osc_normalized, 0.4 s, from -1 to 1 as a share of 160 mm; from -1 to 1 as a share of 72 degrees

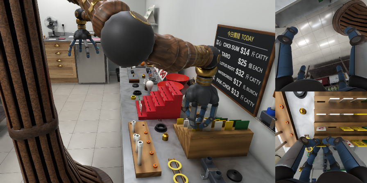R 482 -533 166, 0 0 -100, 35 -94 0, 17, tips 0 -18 179, 19 0 179, 0 18 180, -18 0 179. L 299 503 278, 0 0 -100, 0 -100 0, 195, tips 0 110 179, 110 0 179, 0 -110 179, -110 0 179. Base. Camera -86 -1006 602, 46 79 -39, 87 -50 2

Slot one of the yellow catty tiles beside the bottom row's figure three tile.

[0.002, -0.001, -0.016, 0.000, 0.000, 0.000, 1.00, 0.000, 0.006, -0.004, -0.040, 0.000, -0.003, 0.000, -0.018, -0.008, 0.015, 0.000, -0.003, 0.000, 0.000, 0.000, 0.000, 0.000, 0.000, -1.00, 0.000, 0.000, 0.000, 0.000, 0.000, 0.000, 0.000, 0.000, 0.000, 0.000, 0.000, 0.000, 0.000, 0.000, 0.000]
